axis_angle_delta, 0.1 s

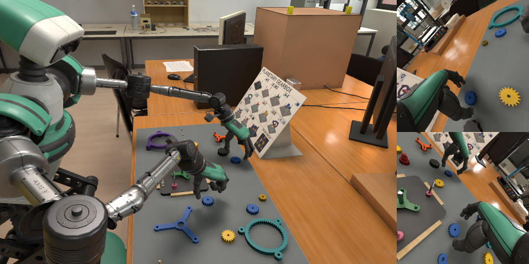R 558 -134 789, 0 0 -100, 94 34 0, 60, tips 15 9 124, 24 84 125, 6 84 126, -10 40 66, -22 39 60. L 714 73 782, 0 0 -100, -77 64 0, 60, tips 15 -9 124, 24 -85 125, 6 -85 126, -10 -41 66, -22 -39 60. Base. Camera 401 -784 1377, 16 86 -49, 98 -17 2

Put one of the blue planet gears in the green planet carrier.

right position: -0.1 0.1 -0.7; rotation: -0.03 -0.90 -0.44 0.2; gripper: 6.0; thumb: 0.0 0.0 0.0; index: 0.0 0.0 0.0; middle: 0.0 0.0 0.0; little: 0.0 0.0 0.0
left position: 0.0 0.0 0.0; gripper: 6.1; thumb: 0.0 0.0 -0.1; index: -0.1 0.0 0.0; middle: 0.0 0.0 0.0; ring: 0.0 0.0 0.0; little: 0.0 0.0 0.0
base: 0.0 0.0 0.0
